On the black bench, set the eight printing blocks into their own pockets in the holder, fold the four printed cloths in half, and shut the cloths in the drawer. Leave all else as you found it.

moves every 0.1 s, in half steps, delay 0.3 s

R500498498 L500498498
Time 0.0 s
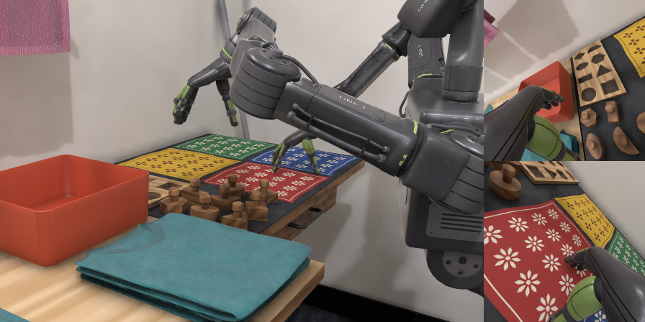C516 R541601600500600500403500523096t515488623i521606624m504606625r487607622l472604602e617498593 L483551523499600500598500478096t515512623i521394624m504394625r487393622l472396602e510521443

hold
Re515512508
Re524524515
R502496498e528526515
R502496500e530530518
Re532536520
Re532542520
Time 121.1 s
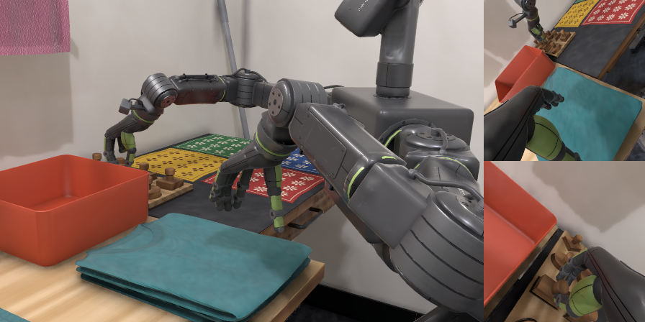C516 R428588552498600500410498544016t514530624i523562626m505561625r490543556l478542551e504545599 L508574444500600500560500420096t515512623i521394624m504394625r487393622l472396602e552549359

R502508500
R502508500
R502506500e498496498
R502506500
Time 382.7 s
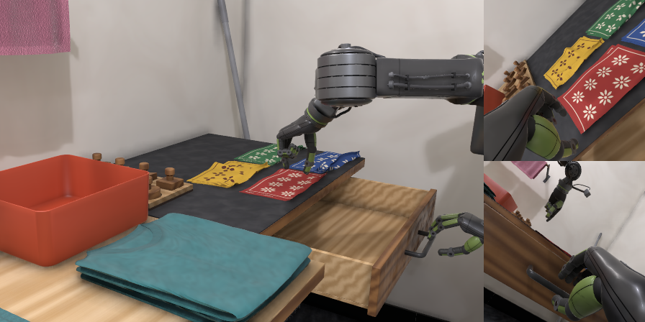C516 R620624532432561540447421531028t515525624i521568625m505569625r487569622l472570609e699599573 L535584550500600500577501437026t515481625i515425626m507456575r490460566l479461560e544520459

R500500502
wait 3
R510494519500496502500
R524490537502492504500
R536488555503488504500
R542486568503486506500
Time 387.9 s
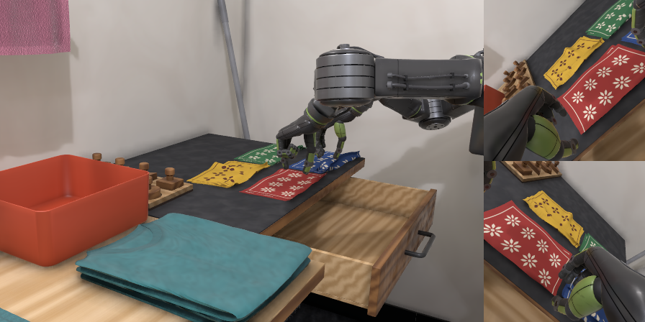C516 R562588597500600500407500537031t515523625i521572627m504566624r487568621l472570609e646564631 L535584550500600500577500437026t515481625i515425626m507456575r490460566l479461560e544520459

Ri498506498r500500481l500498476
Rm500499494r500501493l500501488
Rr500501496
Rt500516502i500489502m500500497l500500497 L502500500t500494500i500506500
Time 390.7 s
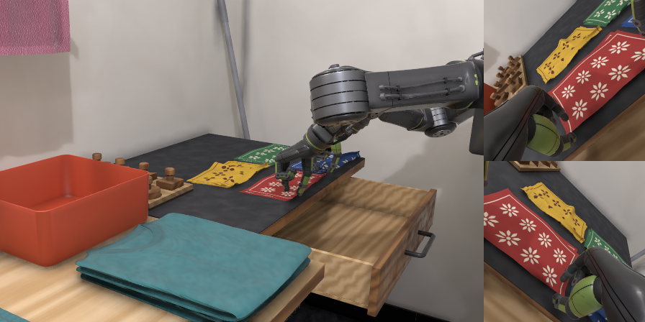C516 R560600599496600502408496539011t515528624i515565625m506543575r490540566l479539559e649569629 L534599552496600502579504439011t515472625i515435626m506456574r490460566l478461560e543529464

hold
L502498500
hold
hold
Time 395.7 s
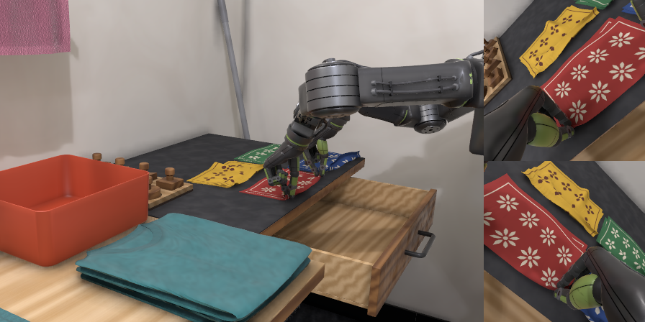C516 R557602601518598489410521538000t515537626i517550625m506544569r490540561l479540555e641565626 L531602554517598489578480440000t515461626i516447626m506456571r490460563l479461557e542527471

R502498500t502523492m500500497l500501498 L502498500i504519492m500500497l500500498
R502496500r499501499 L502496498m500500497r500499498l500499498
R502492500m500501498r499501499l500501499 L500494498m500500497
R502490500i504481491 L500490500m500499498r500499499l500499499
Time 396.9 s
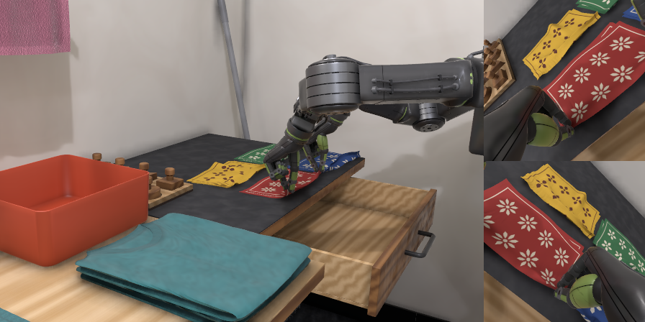C516 R557599601518598490410521538000t515538626i517551625m506545563r490543556l478542550e640564626 L531598554517598489578480440000t515461625i516447626m506455563r490458556l478458551e542525470

hold
hold
R500484498 L500484498
R497470496 L498468498500502500500
R495456493500498500500 L497454496
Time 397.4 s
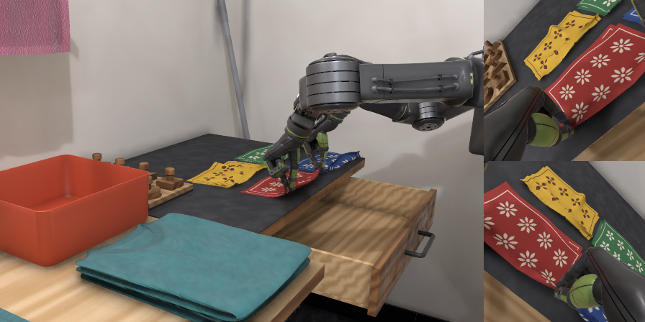C516 R557597600518598490410521538000t515538626i517551625m506545563r490543556l478542550e640563627 L531597554517598489578480440000t515461625i516447626m506455563r490457556l478458551e542525470

R495446491500496500500 L497446494500502498500
R494438485 L495440487500504498500
R495440477498498500500 L496440481
R500446468498498500500 L498444469500502498500
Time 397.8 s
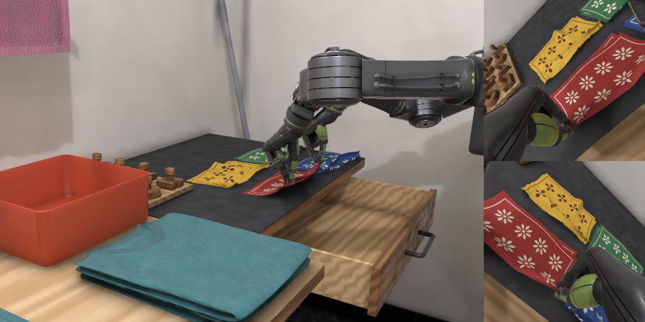C516 R556590599518598490409521537000t515538626i517551625m506545563r490543556l478542550e637561626 L530590553518598489577480440000t515461625i516447626m506455563r490457556l478458551e542522469

R503452456 L501452460
R506462448498500498500e473476489 L504462450498500498500
R511474443e476466495 L509474445
R517490442498500496500e482466500 L513492443498500498500
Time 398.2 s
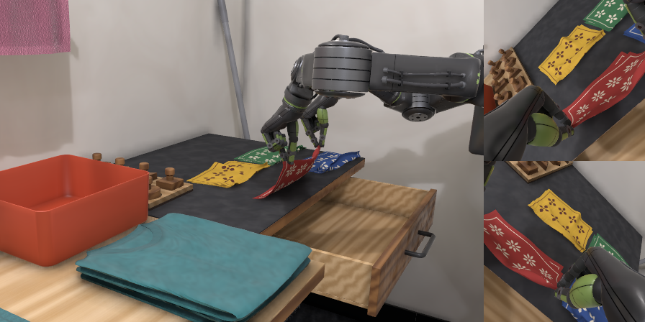C516 R555578593519598489409521535000t515538626i517551625m506545563r490543556l478542550e632556625 L529578548519598489575479438000t515461625i516447626m506455563r490457556l478458551e543517463

R519506444497500496500e488470503 L519508446497500496500
R520526452497500496500e494484501 L520526454497500496500
R519542462e500508496 L516542464498500496500
R513554477 L513554479498500498500
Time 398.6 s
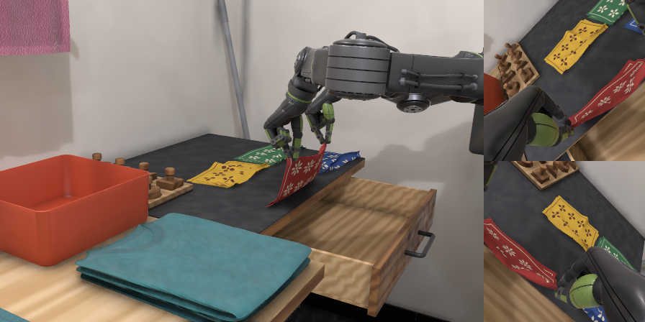C516 R557574581521597488409524535000t515538626i517551625m506545563r490543556l478542550e627550624 L531574536520597488575477438000t515461625i516447626m506455563r490457556l478458551e547516451

R507558491498500500500 L507558493
R504554500 L504554498
R504548500 L504546500
R504538498 L504534500
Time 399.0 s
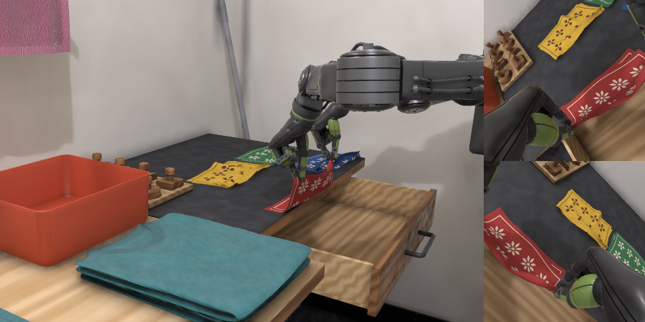C516 R560585574522597487410525535000t515538626i517551625m506545563r490543556l478542550e627550623 L534585529523597487574474438000t515461625i516447626m506455563r490457556l478458551e550519445

R504526500 L504526498
R502512500
R502502500 L502502500
hold
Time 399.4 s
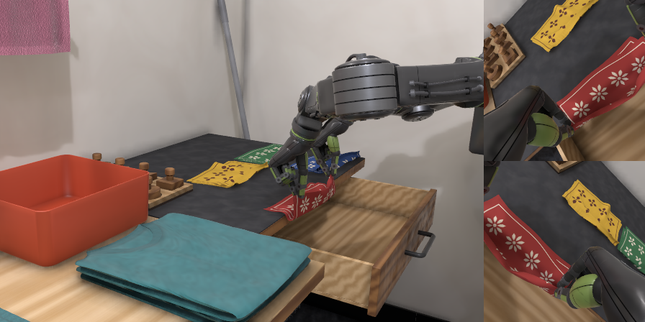C516 R560595574523597487410526535000t515538626i517551625m506545563r490543556l478542550e629556622 L534594529523597487574474438000t515461625i516447626m506455563r490457556l478458551e549523446

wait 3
L502496502
hold
hold
L502496500
hold
hold
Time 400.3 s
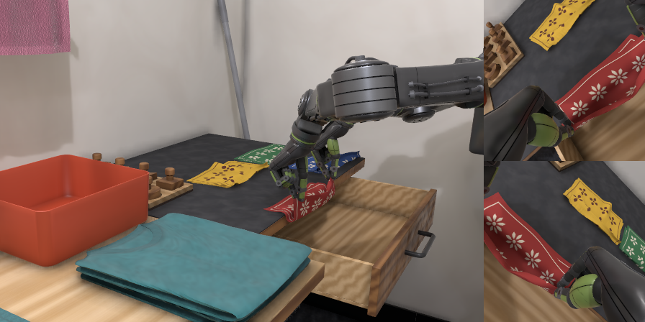C516 R560596574522597487410526535000t515538626i517551625m506545563r490543556l478542550e630557622 L534596529522597487575474439000t515461625i516447626m506455563r490457556l478458551e549524446

R506490499 L506488497
R511480495 L511478495
R517468492e498498500 L515470492e505484489
R519462490e493484505 L519464490
R522458488 L524458489
R524456489 L524456489
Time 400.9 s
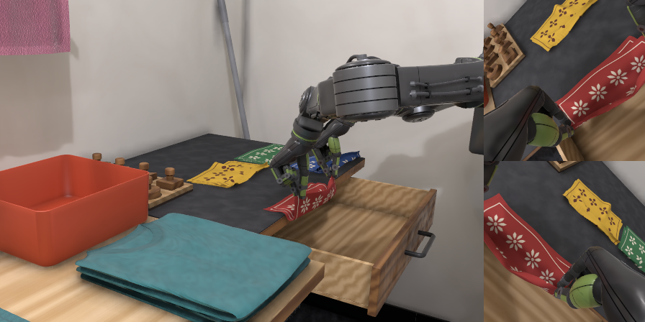C516 R561594573522597487410526535000t515538626i517551625m506545563r490543556l478542550e630556622 L535593529522597487575474438000t515461625i516447626m506455563r490457556l478458551e550523445

R522456488 L522456488
R522456488 L522456488
R519460490e491470507 L522460488
R517466490e491460511 L519466492
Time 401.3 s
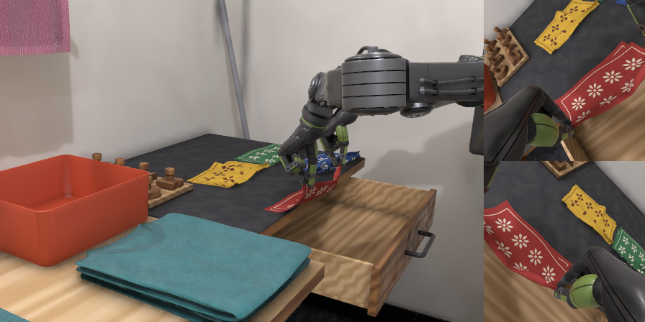C516 R566585571522597487410525535000t515538626i517551625m506545563r490543556l478542550e628553624 L539585526522597487575475439000t515461625i516447626m506455563r490457556l478458551e552520441

R515472494e493464509 L513472493
R513480495e495472507 L511480495
R506488499 L506488499
hold
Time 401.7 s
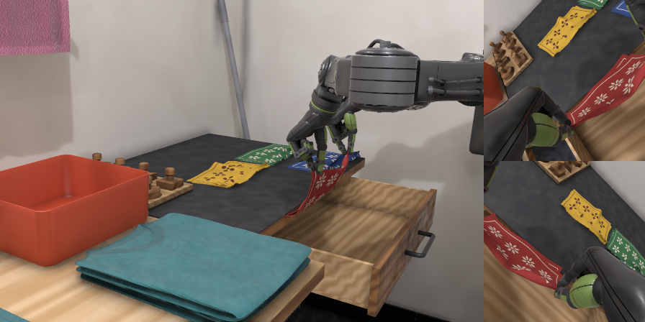C516 R569577568522597487410525535000t515538626i517551625m506545563r490543556l478542550e627547625 L543577524522597487575475439000t515461625i516447626m506455563r490457556l478458551e554518438

R502498500
hold
L504498500
hold
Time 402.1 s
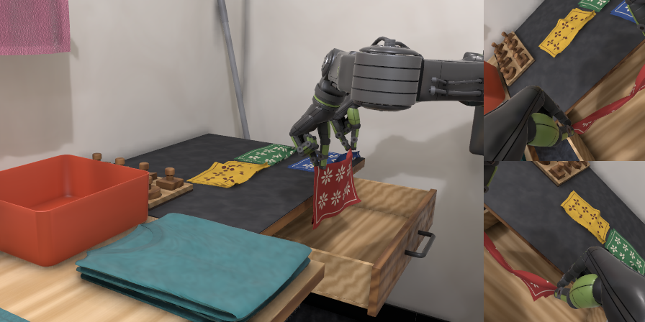C516 R571574568522597487410526535000t515538626i517551625m506545563r490543556l478542550e626543626 L545574523522597487575474439000t515461625i516447626m506455563r490457556l478458551e554517437

hold
hold
hold
hold
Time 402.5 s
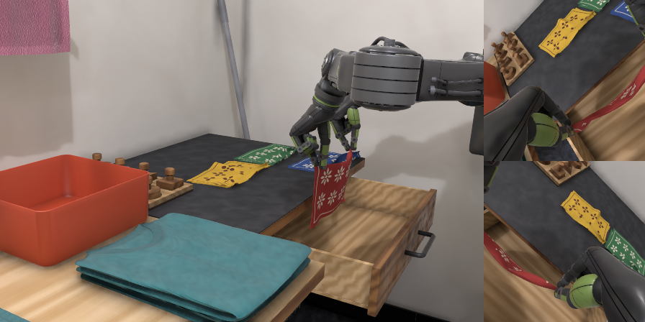C516 R571575568522597487410526535000t515538626i517551625m506545563r490543556l478542550e626544626 L545574523523597487575474439000t515461625i516447626m506455563r490457556l478458551e554517437

hold
hold
hold
hold
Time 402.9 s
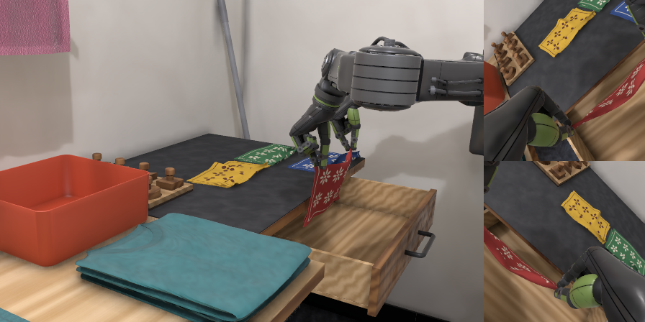C516 R571575568522597487410526535000t515538626i517551625m506545563r490543556l478542550e626544626 L545574523523597487575474439000t515461625i516447626m506455563r490457556l478458551e554517437

hold
hold
hold
hold
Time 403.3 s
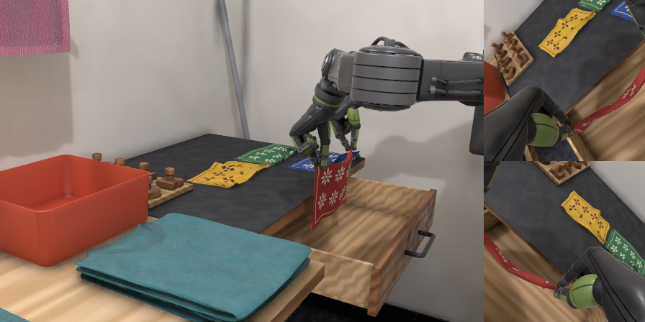C516 R571575568522597487410526535000t515538626i517551625m506545563r490543556l478542550e626544626 L545574523523597487575474439000t515461625i516447626m506455563r490457556l478458551e554517437

hold
hold
hold
hold
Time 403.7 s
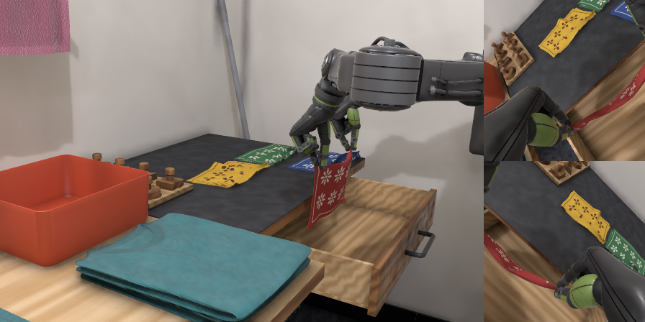C516 R571575568522597487410526535000t515538626i517551625m506545563r490543556l478542550e626544626 L545574523523597487575474439000t515461625i516447626m506455563r490457556l478458551e554517437

hold
hold
hold
hold
